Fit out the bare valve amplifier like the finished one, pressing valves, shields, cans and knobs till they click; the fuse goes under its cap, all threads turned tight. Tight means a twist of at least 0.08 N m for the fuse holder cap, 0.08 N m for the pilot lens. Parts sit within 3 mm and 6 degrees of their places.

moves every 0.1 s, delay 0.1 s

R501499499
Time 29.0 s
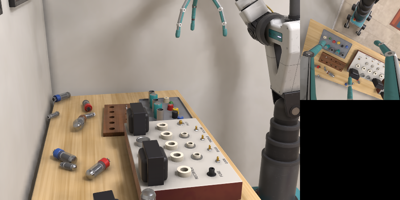C520 R544553580500600500511500401175t500404700i583548700m417548700e569481666

B501503500
B504510500
B507520500
B510531500
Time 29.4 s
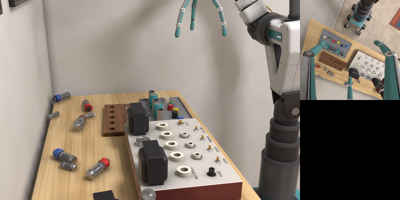C520 R544552579500600499511499401175t500404700i583548700m417548700e568481664

B514540500
B517548500
B519553500
B520557500
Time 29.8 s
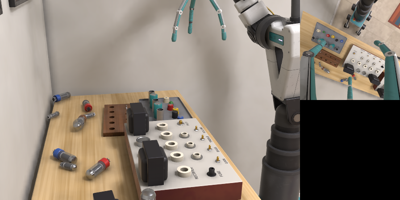C520 R539553558500600500511500401175t500404700i583548700m417548700e564481645

B522560500
B522562500
B522562500
B521560500
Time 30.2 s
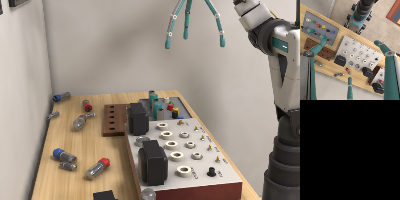C520 R534553533500600500511500401175t500404700i583548700m417548700e558481618

B520556500
B518551500
B516544500
B513536500
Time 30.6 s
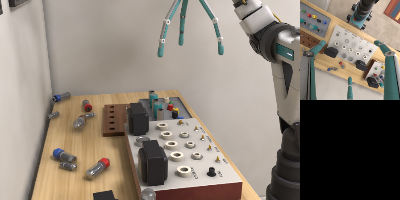C520 R527553505500600500511500401175t500404700i583548700m417548700e552481594

R502499502 B510528501
B506519501
B503508500
hold
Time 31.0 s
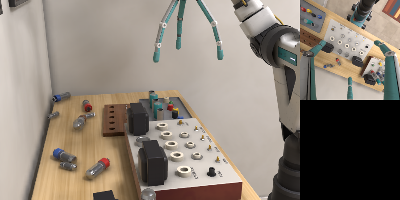C520 R525553493500600500511500401175t500404700i583548700m417548700e549481581

hold
hold
hold
hold
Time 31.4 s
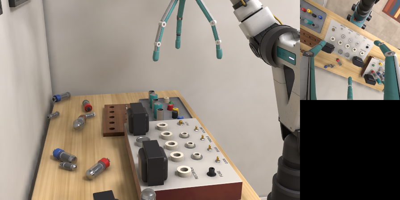C520 R524552495500600500511500401175t500404700i583548700m417548700e549481581

hold
hold
hold
hold
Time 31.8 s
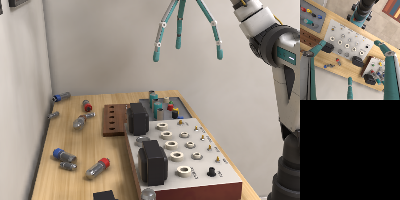C520 R525552494500600500511500401175t500404700i583548700m417548700e549481580

R501501508500494500500t500501500i499499500m501499500
R501504519500486500500t500507500i494497500m506497500
R501510538500473500500t500512500i490494500m510494500
R501514554500462500500t500511500i490495500m510495500
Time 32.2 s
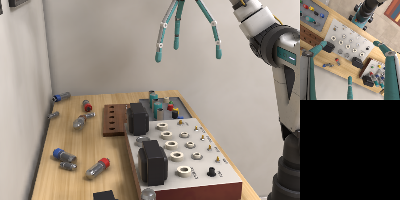C520 R525553498500600500521500402169t500409700i579545700m421545700e548482583

R501518566500454500500t500511500i491495500m509495500
R501520571500450500500t500511500i491495500m509495500e498540570
R501521571500448500500t500511500i491494500m509494500
R501522571501448501500t500511500i491494500m509494500
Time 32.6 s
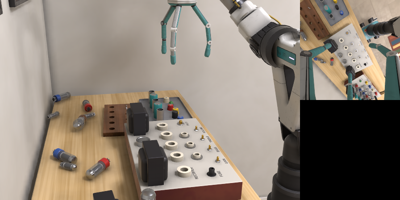C520 R524560521500600499569499428139t500425700i566538700m434538700e546493604

R501523571501447501500t500511500i491494500m509494500
R501524571501447500500t500511500i490495500m510495500e518553561
R501525571501447500500t500511500i490495500m510495500e525554558
R501525570501447500500t500511500i490495500m510495500e531553554
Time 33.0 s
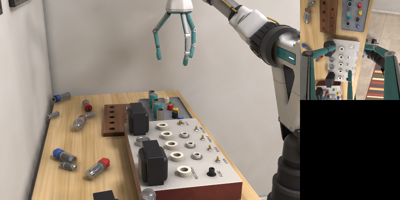C520 R524567543500600499597500475114t500437700i556532700m444532700e550510627

R501526570501447501500t500511500i490494500m510494500
R501527569501447501500t500512500i490494500m510494500
R501529569501447500500t500512500i490494500m510494500
R501530568501448500500t500512500i490494500m510494500
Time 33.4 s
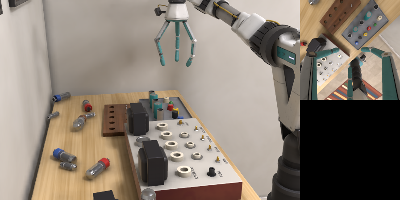C520 R524578571500600499589501545081t500454700i541524700m459524700e561529645

R501532568501447500500t500512500i489494500m510494500
R501533567501447501500t500512500i489494500m511494500
R502536566501447501500t500513500i489494500m511494500
R501538564501447501500t500506500i490494500m510494500
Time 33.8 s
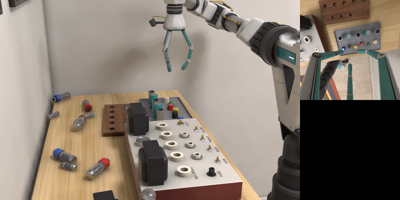C520 R524590595500600499546501589050t500470700i528516700m472516700e577547656

R501543561501447500500t500504500i495497500m505497500
R501547557501447500500t500504499i497498499m503498499e544536505
R501552548501448501500t500501500i499499500m501499500e539535502
R501553538501452501500
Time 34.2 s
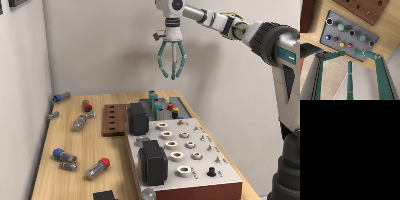C520 R524606617501600499485501599033t500478699i520512699m480512699e594560660

R501544523501463501500t500499500
R501531510501476500500
R501516502
hold
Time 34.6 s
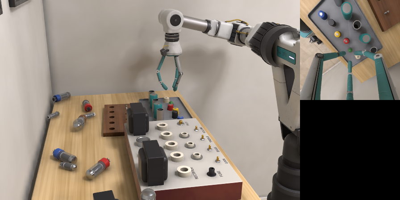C520 R524620625501600500446500584033t500477699i520511700m480512700e602568660

R501501499500499501500
hold
hold
hold
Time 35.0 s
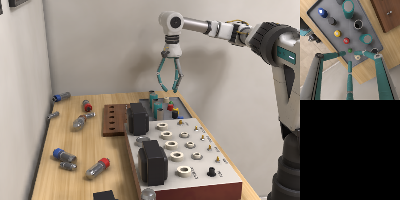C520 R524622625500600500445500583033t500477699i520511700m480512700e603568660

hold
hold
R502497498
R502496497
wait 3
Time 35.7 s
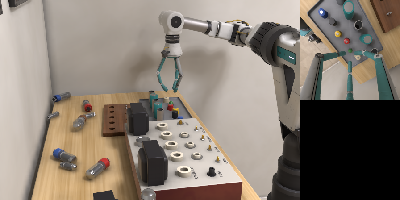C520 R524621625500600500445500583033t500477699i520511700m480512700e603568660

R501504498
R501511498
R500523497
R500532498
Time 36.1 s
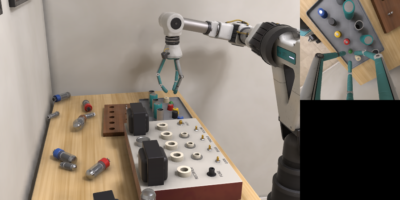C520 R524624624500600500445500583033t500477699i520511700m480512700e603568660

R500534498
R501530499e504504499
R501522499e503505499
R501515499e502505499
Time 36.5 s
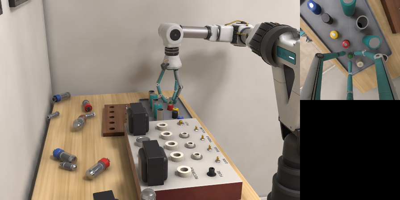C520 R524635624500600500445500583033t500477699i520511700m480512700e604568660

hold
hold
hold
Rt500502500i497498500m503498500
Rt500505500i495497500m505497500
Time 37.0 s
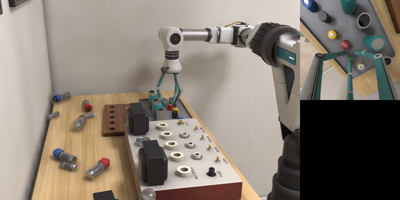C520 R524638624500600500445500583033t500477699i520511700m480511700e605569660

hold
Rt500505500i495497500m505497500
Rt500505500i495497500m505497500
Ri499500499m501500499
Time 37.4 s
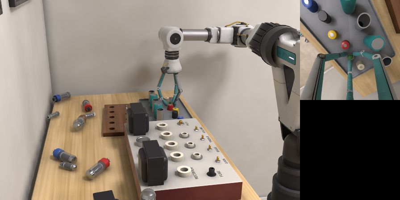C520 R523638624500600500445500583022t500483699i515508700m484509700e605569660

Rt500501500i497499499m503499499
Rt500504498i491495497m509495497
Rt500508497i486492495m514492495
Rt500510496i484491494m516491494
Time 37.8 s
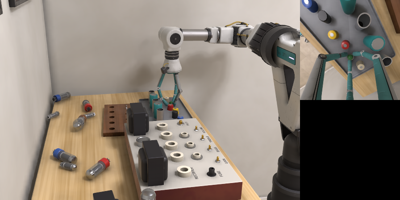C520 R524638624500600500445500583021t500485699i515508700m484509700e605569660

hold
R501494499i484493495
R501487498500499500500
R501474495500494500500
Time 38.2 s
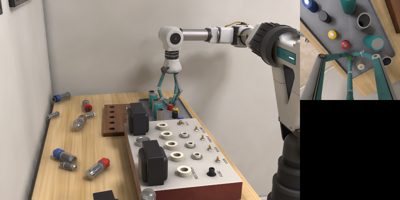C520 R524637624500600500445500583019t500486698i514507699m485508699e605569660

R501463489500487500500
R502460472500476500500
R503462455500465500500
R504468442500458500500
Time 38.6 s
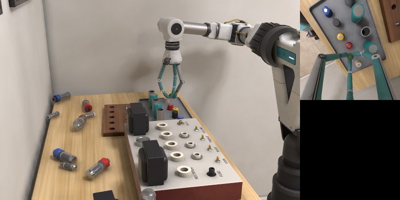C520 R524626618500600500430500571019t500486698i514508700m485508699e602567660

R504474436500455500500
R504479433500455499500
R504482432500455499500i484492494m516493495
R505485432500455499500e451467486
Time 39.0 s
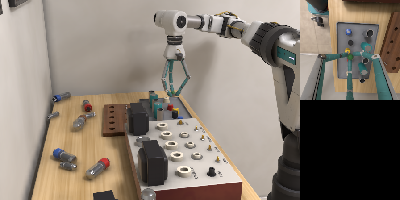C520 R524618600500600500405500532019t500486698i514508700m485508699e588558659

R505487432499455500500e450464481
R505488431499455500500
R504490431499455500500
R504492431499455500500
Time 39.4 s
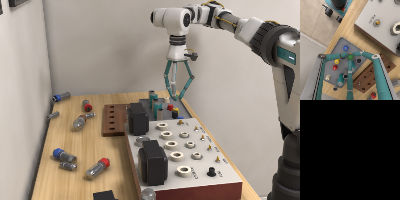C520 R526613576500600501403500478019t500486698i514508700m485509700e568545652

R505495431499456500500e445472460
R505498433499457500500e447476455
R504502438499459500500t500508498i484493494m516492494e453481456
R504507452499467500500
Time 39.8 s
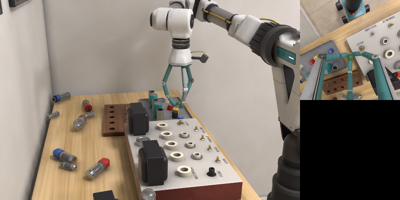C520 R527612550500600501432501426019t500486698i514508700m485509700e547533637

R503509469499477500500
R502507484499488500500
hold
hold
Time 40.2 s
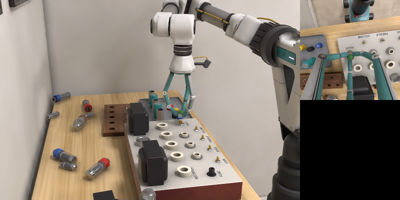C520 R527615539500600500454500411019t500486699i514508700m485508699e536530626

hold
Ri483494494
hold
hold
R502500500
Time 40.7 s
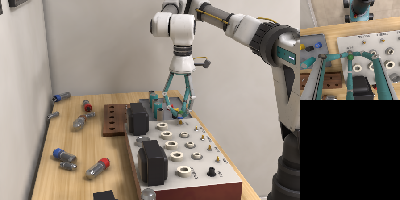C520 R527615539500600500455500411019t500486699i514508700m485508700e536531626

hold
hold
R501499499
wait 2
R501502499
R501506500
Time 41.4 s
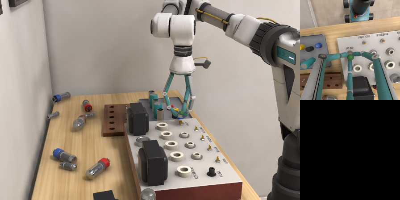C520 R527615539500600500454500411019t500486699i514508700m485508700e536531626

R501510500m516494495
R501511500
R501510499
R501509499
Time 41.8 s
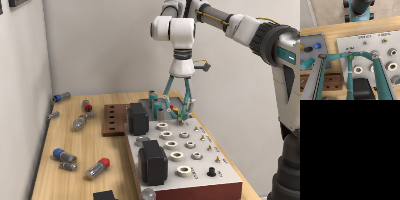C520 R527618539500600500454500411019t500486699i514508700m485509700e536532626

R501507499
R501504499
hold
R501501499
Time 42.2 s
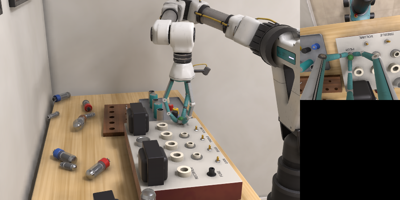C520 R527621539500600500454500411019t500486699i514508699m485509700e535534626

hold
hold
R502501499501522500500t500509497i482493493m519492493e502496502
R502501498501545500500i482492493
R503501498500562500500e503493500
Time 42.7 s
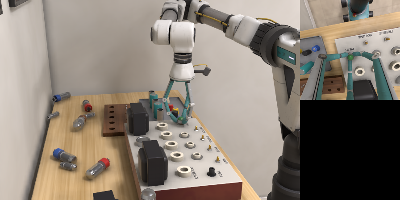C520 R527621539500600500449500414019t500486699i514508699m485509699e535533626

R503501498500567500500i482493494m518492494
R503501498500568500500
R503501497500569500500e502494500
R502501497500569500500
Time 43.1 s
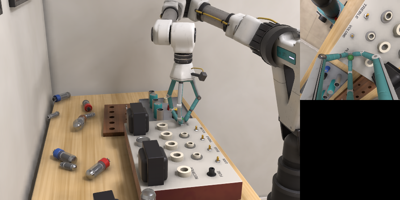C520 R528621539500600500402500482019t500487698i514508699m485509699e535531625

R503501497500569500500e503492501
R502501497500569500500
R502501497500569499500e503492500
R502501497500569500500i481493493m517490493
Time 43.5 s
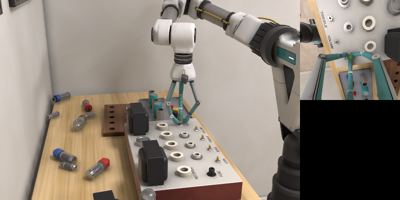C520 R528621539500600500414500551019t500487698i514508699m486510699e535528624

R501501498500568500500
R501501498500568500500e504492501
R501501498499569500500
R501501498499569500500t500507498i479494493m516489494e505491500
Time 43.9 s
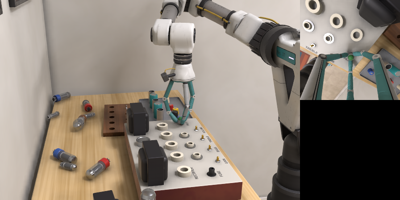C520 R527621538500600500478500598019t500487698i515508699m486510699e536524623

R501501498500569500500
R501500498500569500500e504490499
R501501498500569500500e502499502
R501501499499569500500
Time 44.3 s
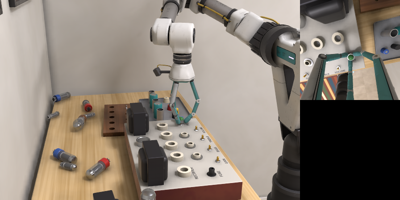C520 R527621538500600500565500576019t500487698i515509699m486509699e537520621

R501501499499569500500
R501501499500569500500
R502501499500569500500e500508506
R501501499500569500500
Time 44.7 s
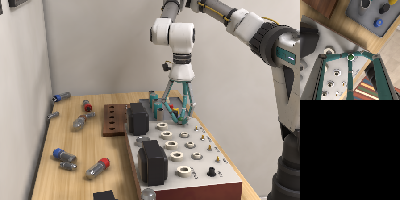C520 R526621539499600500600501505019t500486698i515508699m486509699e538519622

R501501499499565500500
R501500498500546500500
R501500498500524500500
R501501498
